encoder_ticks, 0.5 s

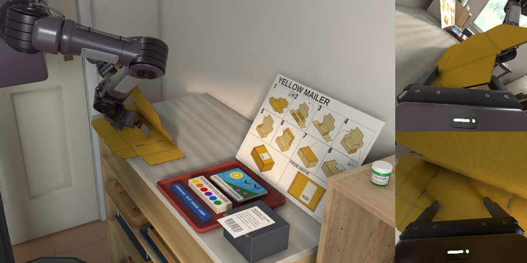R joints 75 23 -126 108 -12 -53 115, 423 29 18, 58 32 -75, 48 -87 0, 110. L joints 55 60 -95 88 -15 52 70, 442 128 98, 0 -97 -25, -85 -13 51, 110. Torso joints 813. Base. Camera -124 -1415 748, 44 79 -44, 87 -49 0
2897,2306,617,3279,1915,1445,3353,110,2675,2734,967,3049,1880,2645,2850,110,813,0,0,2048

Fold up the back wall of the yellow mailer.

2887,2299,617,3261,1908,1457,3355,110,2672,2718,995,3021,1848,2664,2913,110,813,0,0,2048
